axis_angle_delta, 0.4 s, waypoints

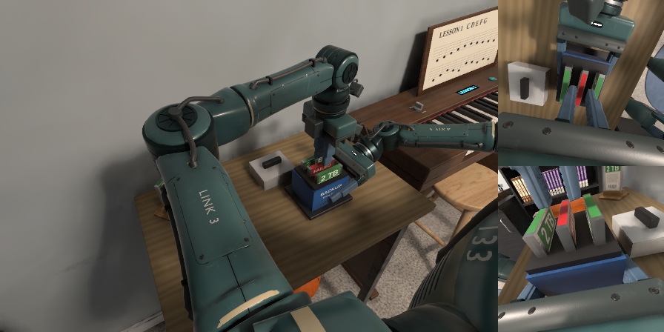R 474 -19 39, -17 92 -34, 98 18 0, 88. L 472 -11 135, 1 -1 -100, -98 -18 -1, 17. Base. Camera 60 250 553, 72 -15 -68, -28 -96 -8

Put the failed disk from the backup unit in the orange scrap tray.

right position: 0.0 0.0 0.0; gripper: 7.8
left position: 0.0 0.0 -2.8; rotation: -0.48 0.78 -0.40 0.1
base: 0.0 0.0 0.0
